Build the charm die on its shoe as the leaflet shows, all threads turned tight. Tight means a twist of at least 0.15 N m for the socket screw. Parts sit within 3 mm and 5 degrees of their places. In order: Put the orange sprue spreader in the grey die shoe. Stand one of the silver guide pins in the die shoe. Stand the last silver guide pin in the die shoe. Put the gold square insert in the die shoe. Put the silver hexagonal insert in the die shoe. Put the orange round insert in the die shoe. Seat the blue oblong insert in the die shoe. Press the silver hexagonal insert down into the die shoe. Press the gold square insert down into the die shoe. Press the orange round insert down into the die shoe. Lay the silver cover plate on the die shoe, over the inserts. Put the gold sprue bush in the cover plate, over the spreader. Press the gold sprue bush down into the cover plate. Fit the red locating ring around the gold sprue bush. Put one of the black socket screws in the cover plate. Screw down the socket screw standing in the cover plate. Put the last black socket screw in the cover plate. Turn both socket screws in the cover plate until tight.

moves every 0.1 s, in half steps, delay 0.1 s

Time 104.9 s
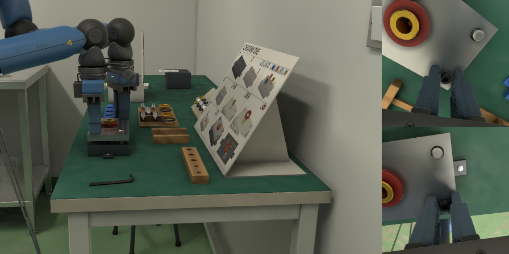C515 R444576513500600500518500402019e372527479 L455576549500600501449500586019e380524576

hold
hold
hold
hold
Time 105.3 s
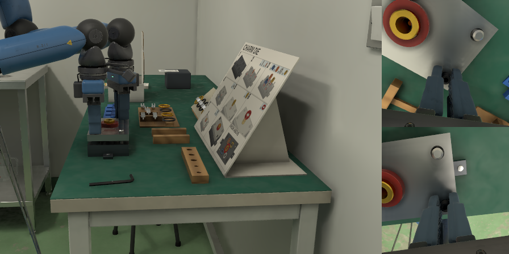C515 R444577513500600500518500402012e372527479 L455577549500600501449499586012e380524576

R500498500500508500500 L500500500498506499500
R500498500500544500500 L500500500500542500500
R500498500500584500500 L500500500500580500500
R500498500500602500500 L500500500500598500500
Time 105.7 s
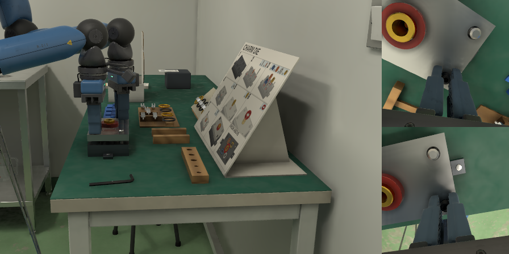C515 R444577513500600500511500401012e372527479 L455577549500600500455500589012e380524577

R500498500500604500500 L500500500502602501500
R500498500501604498500 L500500500502600501500
R500498500501604498500 L500500500500600500500
R500500500502606501500 L500500500500602500500
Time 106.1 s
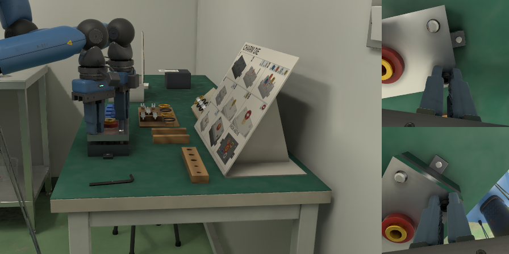C515 R444577513500600500432500427012e372527479 L455577549500600500535500594012e380524577

R500500500502606501500 L500500500502602501500
R500500500501606498500 L500500500502602501500
R502500501500604500500 L500500500500602500500
R502500501500604500500 L500500500500600500500
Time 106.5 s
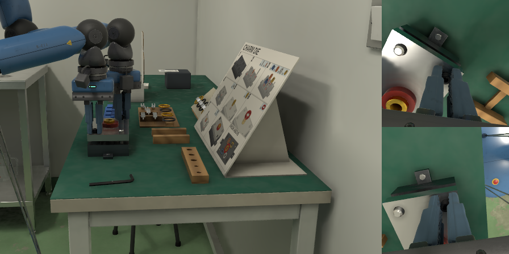C515 R443577513500600500400500498012e371527479 L455577549500600500590500543012e380524577

R502500501501606498500 L500500500500600500500
R502500501501606498500 L500500500500602500500
R502500501500604500500 L500500500502602501500
R502500501500604500500 L500500500502600501500
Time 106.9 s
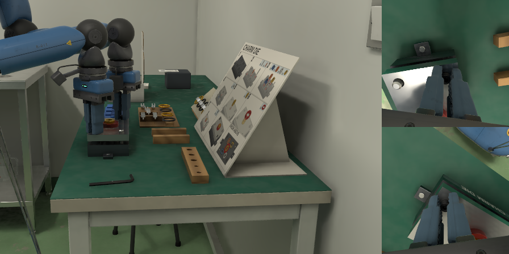C515 R443577513500600500422500563012e371527479 L455577549500600500597500477012e380524577

R502500501501606498500 L500500500500600500500
R502500501501606498500 L500500500500602500500
R503500500501604498500 L500500500502602501500
R503500500501604498500 L500500500502600501500
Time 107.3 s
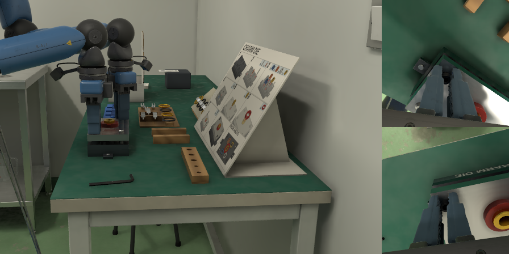C515 R443577513500600500491500600012e372527479 L455577549500600500554500416012e380524577

R503500500501606498500 L500500500500594500500
R503500500500604500500 L500500500500558500500
R503500500500596500500 L500500500500520500500
R501500498501562498500
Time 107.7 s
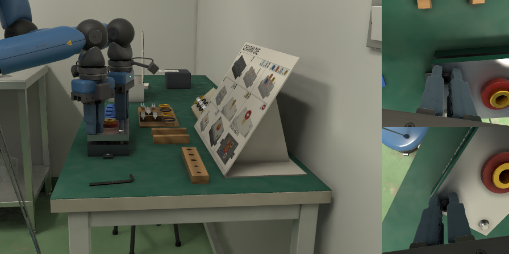C515 R443577513500600500572500570012e372527479 L455577549500600500484500401012e380524577

hold
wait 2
R501500498500500500510 L500500500500500500510
R501500498500500500507 L500500500500500500507
hold
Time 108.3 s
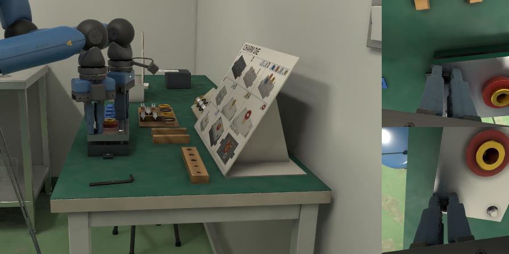C515 R443577513500600500588500548012e372527479 L455577549500600500483500401012e380524577

hold
hold
hold
R500498500500474500500 L500498500500478500500
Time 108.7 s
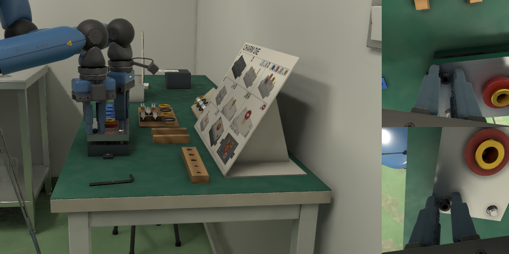C515 R444577513500600500588500547019e372527479 L455577549500600500483500401019e380524577

R500498500500430500500 L500498500500436500500
R500500500500400500500 L500500500500408500500
R499500502498390499500 L500500500500400500500
R499500502498390499500 L500498500500400500500
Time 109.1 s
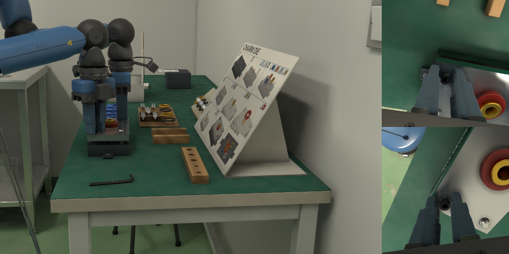C515 R444577513500600500558500581019e372527479 L455577549500600500524500403019e380524577

R500500500500390500500 L500498500500400500500
R498498499500390500500 L500500500500398500500
R500498500500390500500 L500500500500398500500
R500500500499390502500 L500500500500398497500
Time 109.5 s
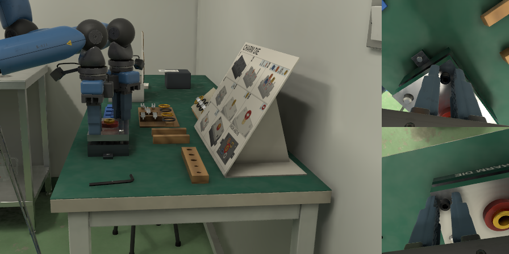C515 R444577513501600500479500598019e371527479 L455577549500600500585500447019e380524577

R500500500498390499500 L500498500500398497500
R500500500498390499500 L500498500500400500500
R500498500500390500500 L500500500499400502500
R500498500500390500500 L500500500500400500500
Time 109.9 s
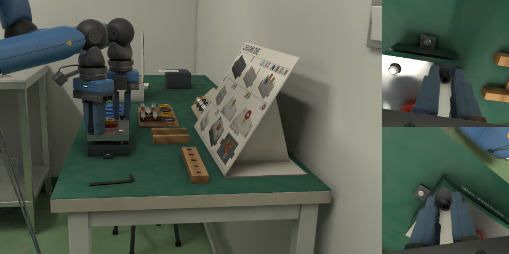C515 R444577513501600500413501550019e372527479 L455577549501600500598499521019e380524577

R500500500500390500500 L500500500500398500500
R500500500498390499500 L498498499498398499500
R500498500498390499500 L499498502498398499500
R498498499500390500500 L499500502500400500500
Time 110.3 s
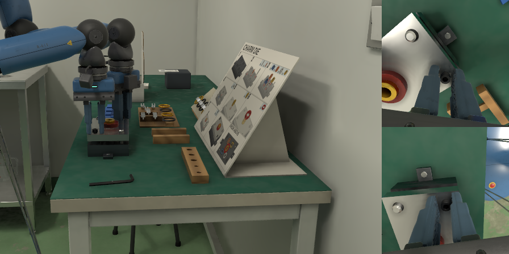C515 R444577513500600500402500479019e372527479 L455577549500600500563500577019e380524577

R500500500500390500500 L500500500500400500500
R500500500500414500500 L501500498498398499500
R500500500500458500500 L500500500498398499500
L499500502500422500500
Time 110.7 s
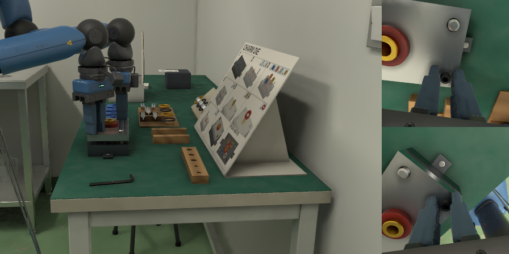C515 R444577513500600500453500412019e372527479 L455577549500600500482500598019e380524577

L498498499500464500500
hold
L500500500
R500498500500500500481 L500500500500500500481
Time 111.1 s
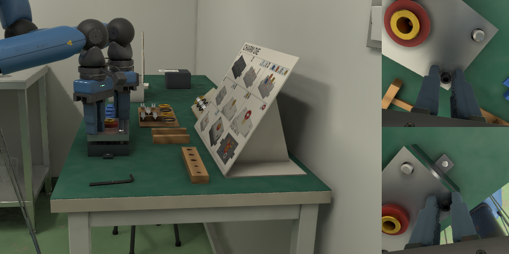C515 R444577513500600500457500410019e372527479 L455577549500600500449500586019e380524577

hold
R500500500
hold
hold
hold
